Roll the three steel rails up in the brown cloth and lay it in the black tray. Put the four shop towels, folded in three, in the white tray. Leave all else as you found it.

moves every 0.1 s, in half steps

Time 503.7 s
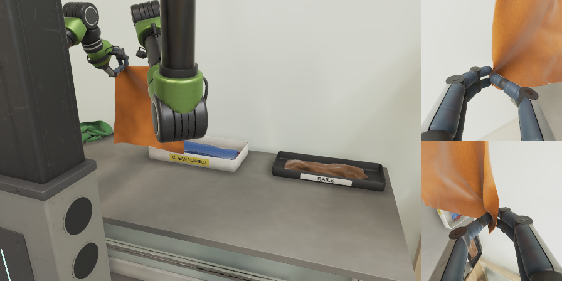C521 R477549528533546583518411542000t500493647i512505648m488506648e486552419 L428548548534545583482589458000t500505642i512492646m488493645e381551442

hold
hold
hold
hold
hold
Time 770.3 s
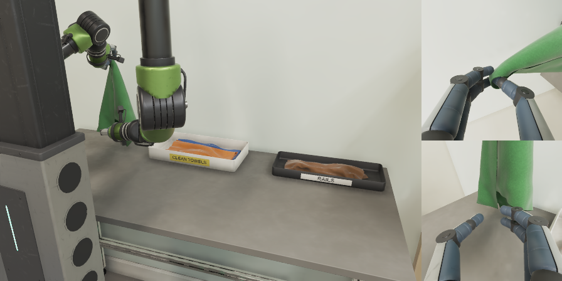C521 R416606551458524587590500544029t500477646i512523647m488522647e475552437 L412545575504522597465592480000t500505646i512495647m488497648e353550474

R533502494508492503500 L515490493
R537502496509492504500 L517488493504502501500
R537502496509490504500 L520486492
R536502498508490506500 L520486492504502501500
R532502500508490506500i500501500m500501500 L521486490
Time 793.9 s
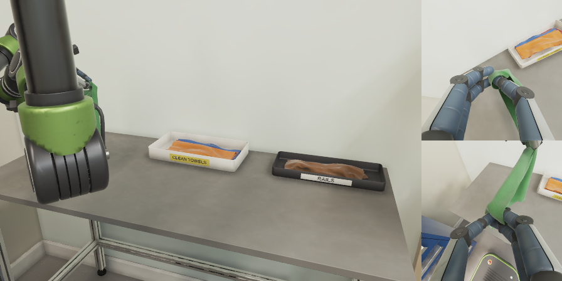C521 R382566476483562577598500522000t500497645i512505647m488501647e451552364 L399561539536554576566542438000t500505645i512495647m488497648e346551428

hold
hold
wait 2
R500506493498502499500 L503506492
R501512488 L505512486498502499500
R503520482496502499500 L508520481497502498500
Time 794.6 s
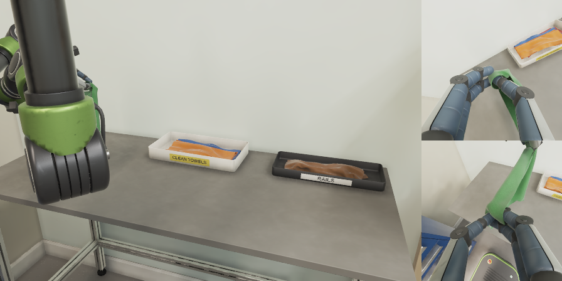C521 R382567475484562577598500521000t500497645i512505647m488501647e451552364 L400562538537555575566542437000t500505645i512495647m488497648e346551428

R505522479496504499500 L510522478497504498500
R507526476494504498500 L513524478496504499500
R512526476494504498500 L517526475496504499500
R516528477494504498500 L523528474494502498500
R522530476493504500500 L531530473
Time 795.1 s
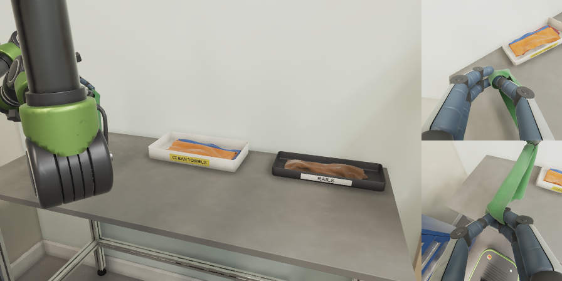C521 R384572471486565574598500518000t500497645i512505647m488501647e453551361 L403567534539557573565539435000t500505645i512495647m488497648e346551425

R528532473493504500500 L538530473495502497500
R534532472491502499500 L542530471
R540532474492502497500 L545532473496504499500
R543534476491502499500 L547534474496502499500
R544536479493504500500 L549536478494502498500
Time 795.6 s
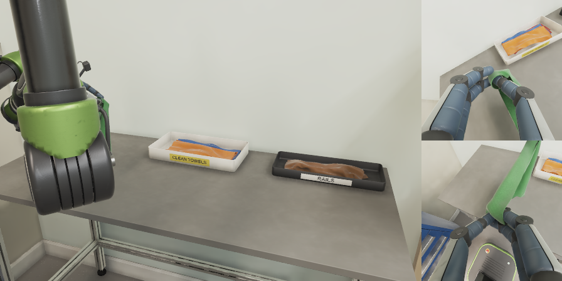C521 R391578467488569571599500517000t500497645i512505647m488501647e455550355 L411574529540558571565537433000t500505645i512495647m488497648e346552423

R545538480493504500500 L551536479494502498500
R547538481494504498500 L554538479
R548540480492504497500 L555538480494504498500
R551542479492504497500 L555540480
R551542479491504499500 L555540480494504498500
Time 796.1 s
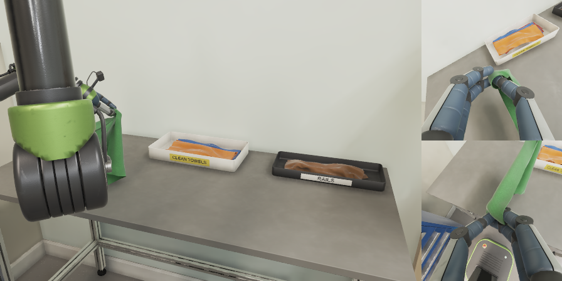C521 R401586464490573568599500514000t500497645i512505647m488501647e456549349 L422581526542561568564534431000t500505645i512495647m488497648e348551424

R551544479491504499500 L554542479
R550542481491504499500 L554542479494502498500
R551544479491502499500 L553544480494502498500
R551546479491504499500 L550544481494502498500
R550546481491504499500 L550546481494502498500
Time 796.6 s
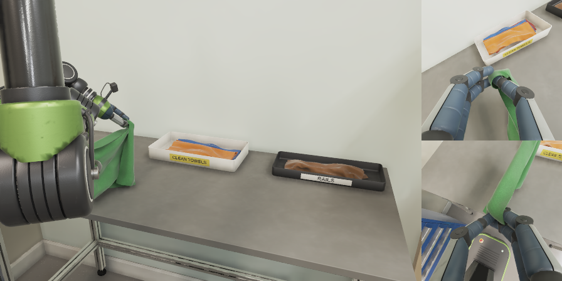C521 R411595460492577563599500512000t500497645i512505647m488501647e453547343 L432590522543563565563530429000t500505645i512495647m488497648e351551425

R550548481491504499500 L550546481494502498500
R550548481491504499500 L550546481494504498500
R550548481491504499500 L547546481
R550548481491504499500 L547546481494504498500
R550548481491504499500 L547546481
